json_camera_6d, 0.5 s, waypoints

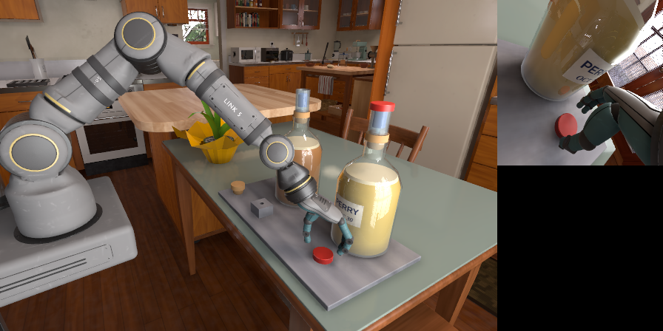R 155 159 584, 1 92 39, 90 16 -40, 55, tips 13 6 104, 18 73 105, 3 73 105. Base. Camera 423, -1 -92 -39
{"arm": {"position": [0.155, 0.159, 0.584], "rotation": [0.432, -0.354, 0.830, 0.902, 0.161, -0.400], "gripper": 0.055, "thumb": [0.013, 0.006, 0.104], "index": [0.018, 0.073, 0.105], "middle": [0.003, 0.073, 0.105]}, "base": [0.000, 0.000, 0.000]}

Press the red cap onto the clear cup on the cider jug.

{"arm": {"position": [0.157, 0.179, 0.591], "rotation": [0.431, -0.354, 0.830, 0.902, 0.161, -0.400], "gripper": 0.055, "thumb": [0.013, 0.005, 0.104], "index": [0.018, 0.073, 0.105], "middle": [0.003, 0.073, 0.105]}, "base": [0.000, 0.000, 0.000]}
